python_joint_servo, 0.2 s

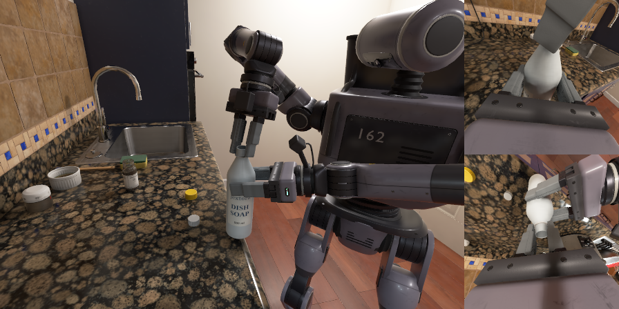R joints -17 134 37 115 119 -70 47, 417 -268 238, 33 0 -94, 1 100 0, 25. L joints 96 -5 -105 87 -3 -16 -76, 418 -269 161, 26 -94 -20, -96 -27 -1, 62. Torso joints 381. Camera 825 -37 425, -78 -49 -39, -54 84 3
right.servo_j([-0.295, 2.345, 0.651, 2.002, 2.085, -1.216, 0.827])
right.gripper.move(0.025)
left.servo_j([1.682, -0.087, -1.836, 1.519, -0.060, -0.276, -1.322])
left.gripper.move(0.062)
torso.move(0.381)

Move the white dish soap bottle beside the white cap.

right.servo_j([-0.296, 2.346, 0.654, 2.003, 2.086, -1.214, 0.821])
right.gripper.move(0.055)
left.servo_j([1.690, -0.091, -1.841, 1.515, -0.055, -0.267, -1.322])
left.gripper.move(0.052)
